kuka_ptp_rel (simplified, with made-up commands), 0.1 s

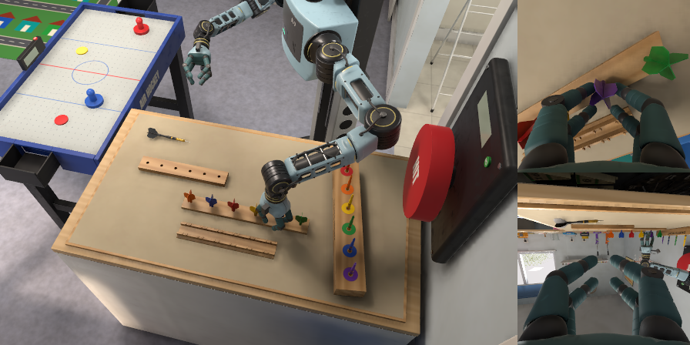R joints 7 45 -25 117 -76 39 30, 452 -51 121, 33 92 -19, -94 34 0, 15, tips 18 -16 131, 19 16 131, -19 16 131, -19 -16 131. L joints 83 102 -95 101 89 -78 -61, 337 546 48, 0 0 -100, -50 87 0, 20, tips 18 18 131, 19 -18 131, -19 -18 131, -19 18 131. Torso joints 643. Base. Camera 547 1124 1142, -16 -56 -81, -96 27 0

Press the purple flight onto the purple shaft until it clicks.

R: GRIP(15.5)
L: PTP_REL {A1 -0.02, A2 0.02, A3 0.00, A4 0.09, A5 -0.02, A6 0.02, A7 0.07}
L: GRIP(20.4)
